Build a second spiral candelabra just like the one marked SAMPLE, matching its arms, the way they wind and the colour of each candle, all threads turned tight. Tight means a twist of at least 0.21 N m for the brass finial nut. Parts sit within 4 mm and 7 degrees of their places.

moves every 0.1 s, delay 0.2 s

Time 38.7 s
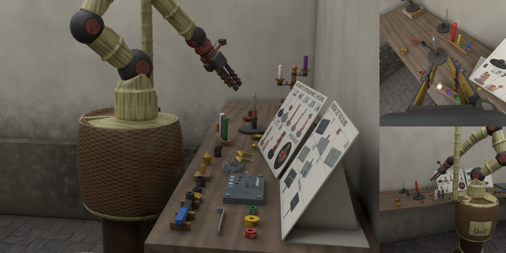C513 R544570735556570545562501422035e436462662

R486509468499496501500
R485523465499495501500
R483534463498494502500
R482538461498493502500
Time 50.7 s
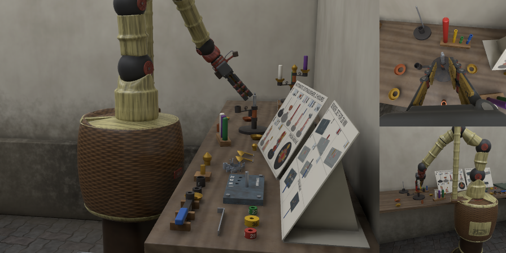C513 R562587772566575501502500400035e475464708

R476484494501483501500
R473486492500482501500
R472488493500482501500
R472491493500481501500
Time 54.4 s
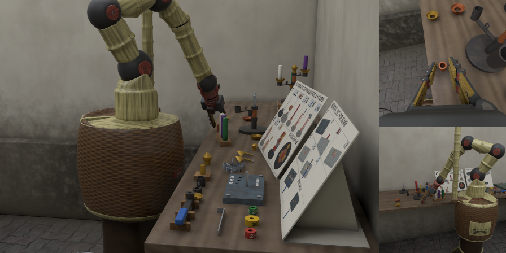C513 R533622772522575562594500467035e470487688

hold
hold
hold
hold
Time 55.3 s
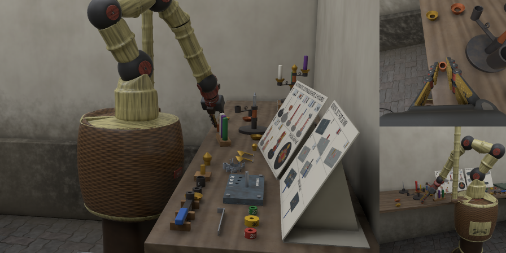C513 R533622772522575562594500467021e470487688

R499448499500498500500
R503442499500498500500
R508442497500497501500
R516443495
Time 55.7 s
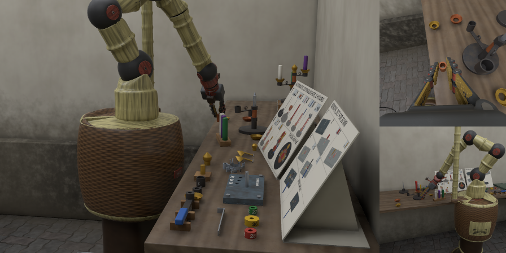C513 R533608771522575562595500468021e467475685

R523447491500498500500
R533454487500498500500
R540463483500497500500
R547473481
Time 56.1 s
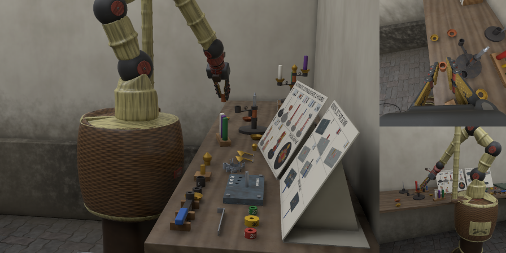C513 R538588770520575563595500470021e466458683

R550482480500498500500
R545490481
R536496485
R523501495500500499500
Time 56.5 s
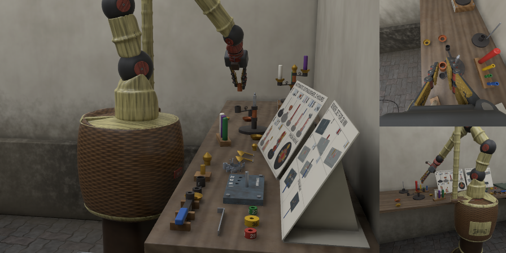C513 R555575763517575563596500473021e475454683

R511504505
R503502507500500499500
R500500503
hold
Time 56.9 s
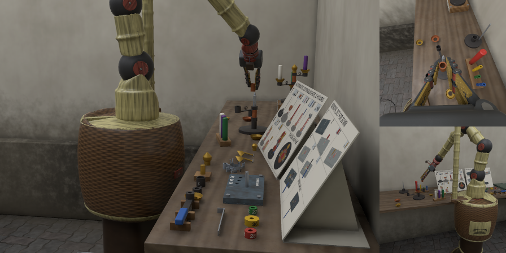C513 R570575759516575564597501475021e483455685

hold
hold
R501498508
R504498517
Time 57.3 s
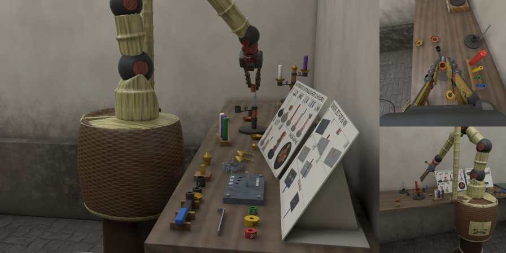C513 R570575760516575564597500475021e484456685

R505499522
R505499521500500499500
R503497515
R500498508
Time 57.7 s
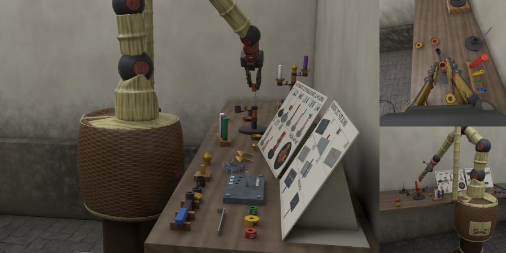C513 R572575766516576563597500475021e486457688

R499499503
R499503501
R499506500
R498508499
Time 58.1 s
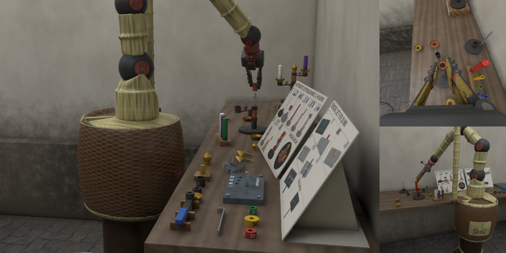C513 R573576770517575563597500475021e488457690

R498510499
R498512499
R498517499
R498520499e514510508
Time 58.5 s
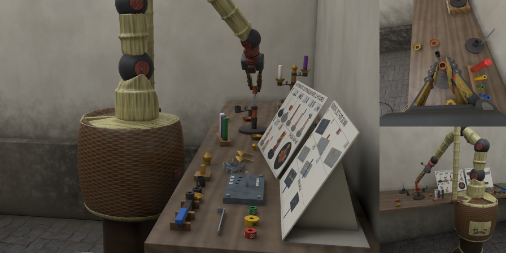C513 R573579770517575564597500475021e489459691

R499521499e514511508
R499519499e513510507
R498514499
R498508499
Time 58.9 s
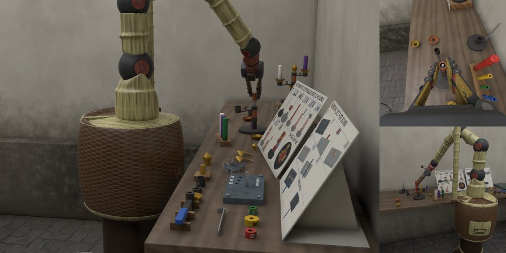C513 R573588771517575564597500475021e494463693

R498503499
hold
hold
R498499499500500500514
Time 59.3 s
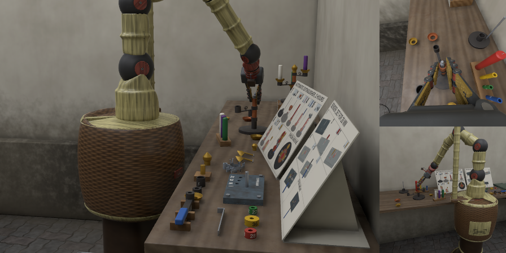C513 R573593771517575564597500475021e496465694

hold
hold
hold
hold
hold
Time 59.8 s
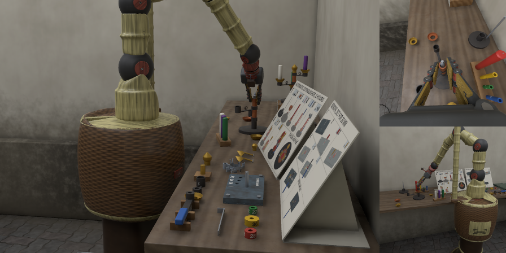C513 R573593770517575564597500475026e496465694

hold
R499498500
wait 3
R496491490
R493484481
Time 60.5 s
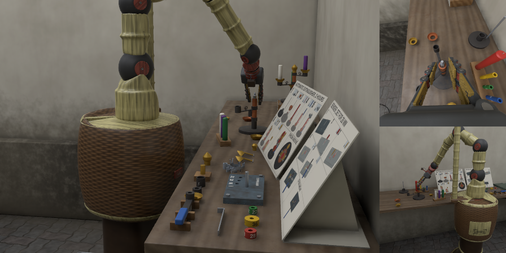C513 R573593770517575564597500475035e496465694

R492477474
R492476474500501500500
R494476480501505500500
R496477488503509499500
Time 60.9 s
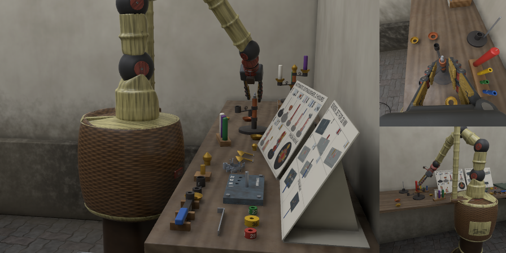C513 R571588764517575564597499475035e492462690

R498474492505514498500
R498469494505517498500
R499465496506518497500
R500464499506519496500
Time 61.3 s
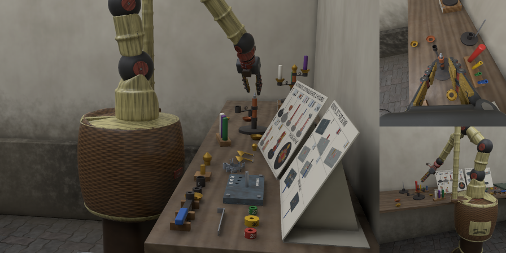C513 R570579758526572564593499463035e481457684

R500464499505519497500
R500464499503519498500
R500464498501519498500
R499466498500518499500
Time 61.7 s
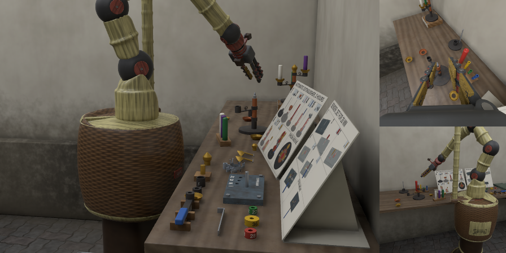C513 R570564757546565560580500440035e465454679

R499470497500515499500
R499476496500512500500
R498473493500511500500
R496468489500511500500
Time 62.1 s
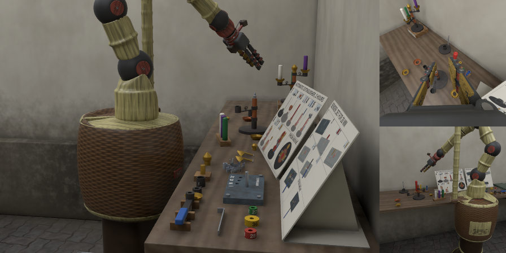C513 R570551756561564547562500422035e456448675

R493460479500514499500
R490458469500516500500
R485462459500518500500
R483470452499518500500
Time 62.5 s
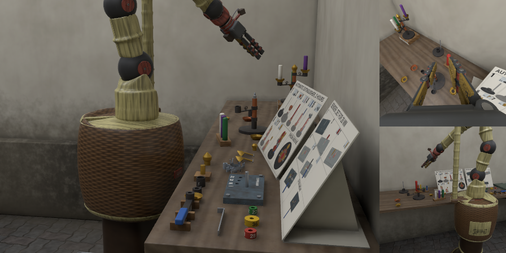C513 R569541753567564539550500413035e451439672

R482479446499518500500
R482487444499519500500
R482494443499519501500
R481497443499519501500
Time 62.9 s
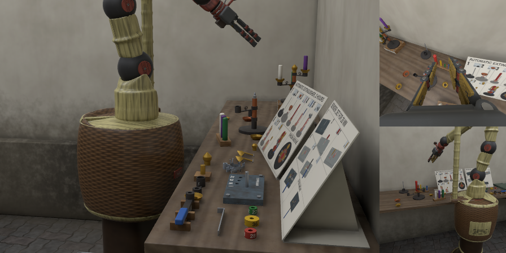C513 R564527735574563521527500404035e437438660

R481498442499519501500
R480498442499520501500
R480499442500520502500
R480499442500519502500
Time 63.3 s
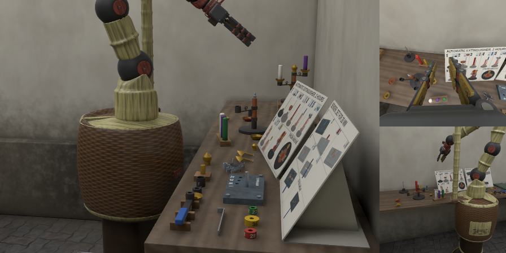C513 R556525712576564501501500400035e425442652

R480498441499519502500
R480498442499520502500
R480499442500520502500
R480499442500519502500
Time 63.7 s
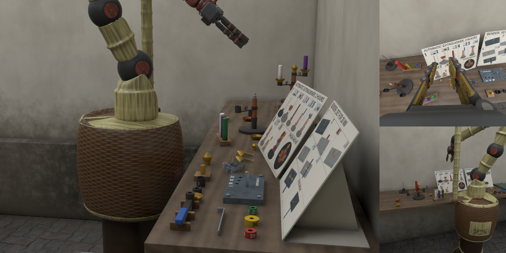C513 R548525685572566479472501404035e413446649

R480498442500519502500
R480498441500520502500
R480498442500520502500
R480498442500520501500
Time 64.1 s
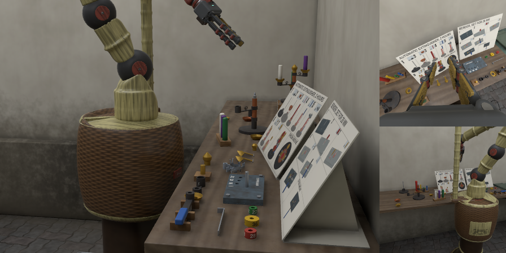C513 R540525662562569462447501415035e403449654

R480498442500519501500
R479499442500519502500
R479499442500520502500
R480499441500520501500
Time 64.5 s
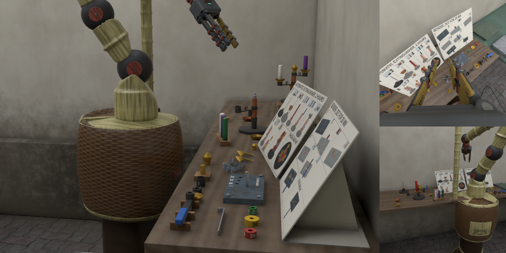C513 R532525638549571449427501432035e398450670

R480499441500519501500
R480501442500519501500
R480506443500520501500
R480513444500520501500
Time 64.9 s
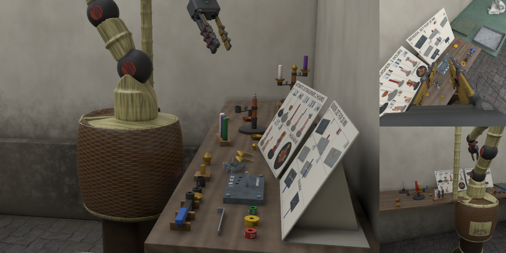C513 R524526615532573440411501454035e406447686

R481522448500519501500
R482532453500519501500
R485542463500519500500
R488549472500519500500
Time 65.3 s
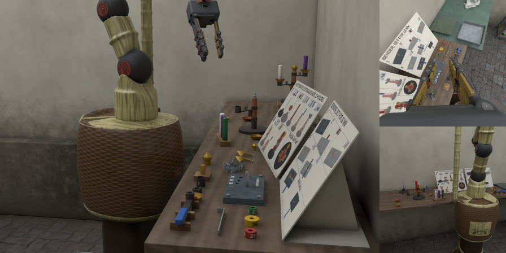C513 R516531593514575435402500479035e424442688

R492554483500519500500
R494557491501518500500
R497558496501518500500
R497558499501518500500
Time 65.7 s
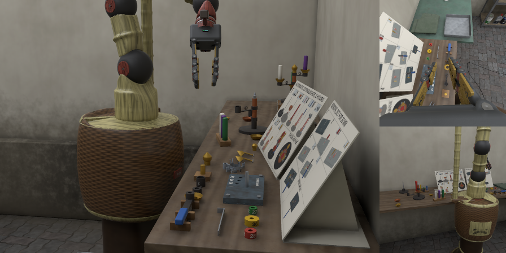C513 R512548581498576435400500503035e446439676

R498558501501518500500
R497558501501518499500
R497558502502518499500
R498557501502518498500
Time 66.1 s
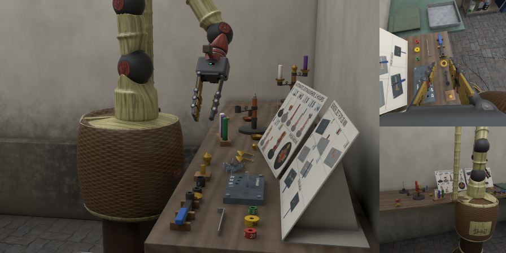C513 R511575579479577440405499532035e469443659

R498554501501517498500
R497549501501515499500
R496536499501511499500
R495523497501506499500
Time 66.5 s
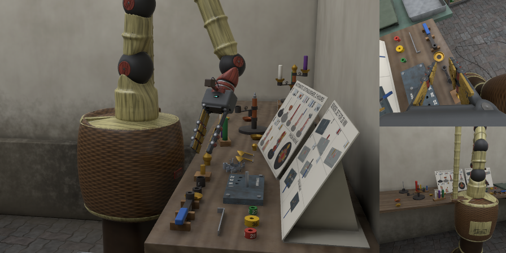C513 R511600579465579449417500556035e491455644

R496510498
R497503500500500499500
hold
hold
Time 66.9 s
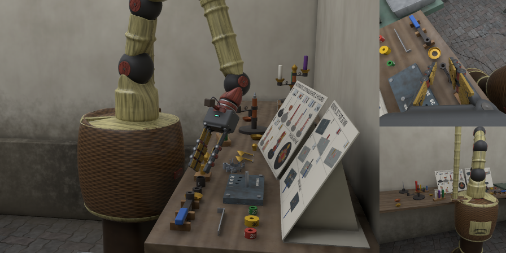C513 R510611578460580454424499565035e500462637

hold
hold
hold
R500499501
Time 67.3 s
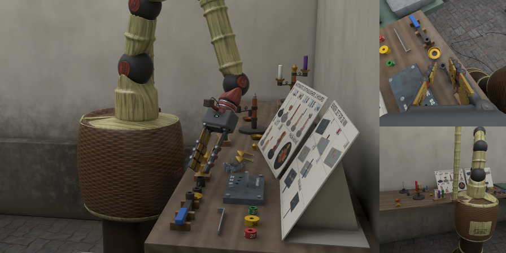C513 R510612579461580454424500565035e499462637

hold
hold
hold
R496507497
R493516494500501500500
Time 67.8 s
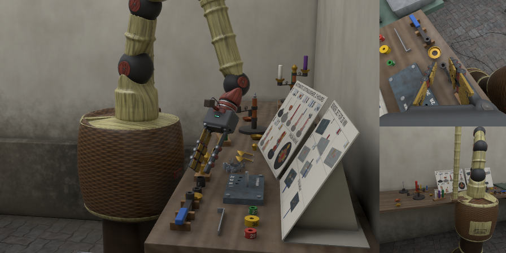C513 R510612579461580454424500565035e500462637

R491522493
R493521493
R494519496
R496515497
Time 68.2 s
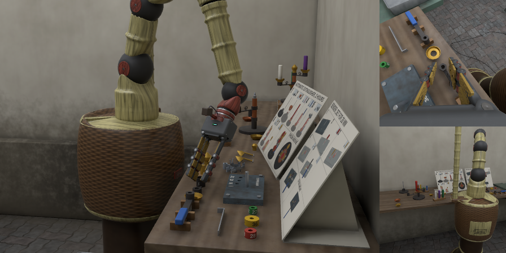C513 R508619576460580455424499565035e502467633

R497508499
hold
hold
R500498501500500499465
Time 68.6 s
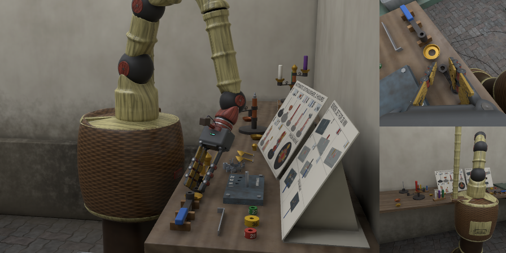C513 R507624575460580455424499565035e505472629

hold
hold
hold
hold
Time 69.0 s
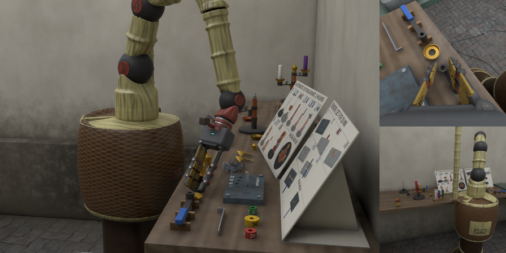C513 R507624575461580454424500565035e504471629

hold
hold
hold
hold
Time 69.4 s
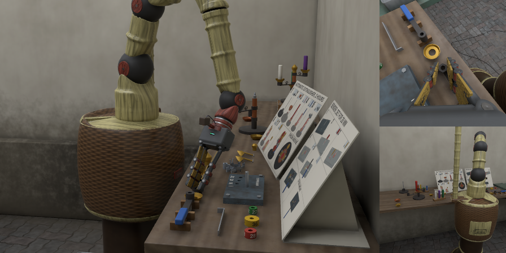C513 R507624575461580455424500565024e504471629

hold
hold
hold
R499489501
R499480502500498500500
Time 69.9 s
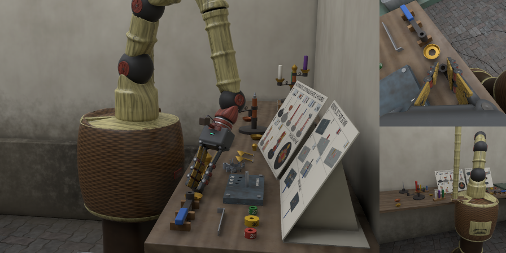C513 R507624575461580455424500565023e504471629

R499479503500494500500
R499485504500489500500
R500488505500484500500
R501488507500481500500
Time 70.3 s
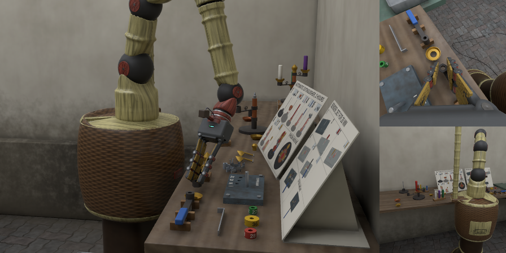C513 R506618576463580452421500561023e501467633

R500488509500480500500
R499488510500480500500
R499489510500480500500
R499489510500480500500
